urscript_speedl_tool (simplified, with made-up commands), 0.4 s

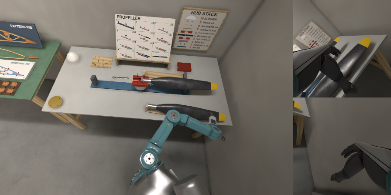R 706 867 -323, 0 100 0, 85 0 53, 76, tips 15 1 125, 21 92 125, 4 93 125. L 533 1038 342, 7 98 19, -35 20 -91, 96, tips 15 20 118, 22 -114 119, 4 -114 121. Base. Camera 1199, 4 88 47, 100 -4 0

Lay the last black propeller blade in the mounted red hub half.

right: speedl(in_tool([-0.002, -0.001, -0.001, 0.00, 0.00, 0.01]), a=5)
right: rq_move(57)
right: set_thumb([-0.001, -0.013, -0.001])
right: set_index([0.001, 0.008, -0.001])
right: set_middle([0.000, 0.000, 0.000])
left: speedl(in_tool([-0.045, -0.186, 0.127, 0.21, -0.13, -0.42]), a=5)
left: rq_move(0)
left: set_thumb([0.000, 0.000, 0.000])
left: set_index([0.000, 0.000, 0.000])
left: set_middle([0.000, 0.000, 0.000])
set_base([0.000, 0.000, 0.000])
